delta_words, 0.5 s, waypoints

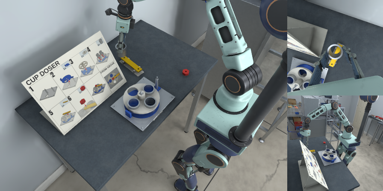R -119 811 925, -16 99 3, 13 -1 99, 57. Base. Camera 959, 0 81 59, 100 0 0

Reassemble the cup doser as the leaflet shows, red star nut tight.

R right 58 up 37 near 179 cw 22 close 9
